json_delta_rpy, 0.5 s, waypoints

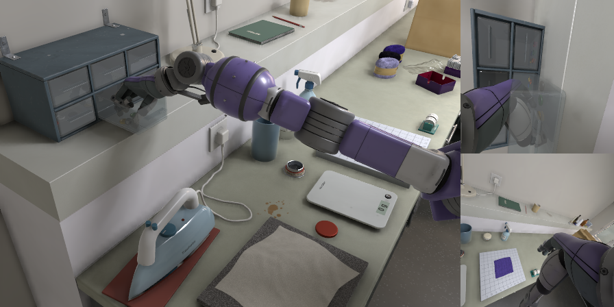R 420 9 543, 0 0 -100, 100 0 0, 96, tips 15 -12 123, 21 106 124, 4 106 125, -13 107 122. L 404 862 287, -29 67 -69, -90 -44 -6, 16, tips 16 -25 106, 17 -69 107, 6 -44 74, -10 -40 66. Camera -454 780 773, 81 -17 -57, -18 -98 3

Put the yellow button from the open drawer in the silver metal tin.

{"right": {"position": {"x": 0.0, "y": 0.4, "z": 0.0}}, "left": {"position": {"x": -1.1, "y": 1.0, "z": -1.7}, "rotation": {"roll": 0.0, "pitch": 0.0, "yaw": -0.1}, "grip": 0.10, "thumb": {"thumb_x": 1.8, "thumb_y": -4.9, "thumb_z": 0.3}, "index": {"index_x": 0.0, "index_y": 5.0, "index_z": 0.0}, "middle": {"middle_x": -0.1, "middle_y": 0.3, "middle_z": -0.6}, "ring": {"ring_x": 0.0, "ring_y": 0.0, "ring_z": 0.1}}}
